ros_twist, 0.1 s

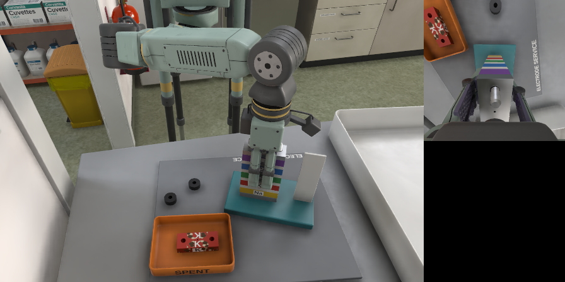R 744 153 103, 0 0 -100, -97 22 0, 44. Base. Camera 1163 66 559, -74 -2 -67, -1 100 -2

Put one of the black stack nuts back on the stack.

twist: {linear: {x: -0.005, y: -0.001, z: 0.040}, angular: {x: 0.00, y: 0.00, z: 0.00}}
gripper: {position: 0.044}
cmd_vel: {linear: {x: 0.000, y: 0.000}, angular: {z: 0.00}}
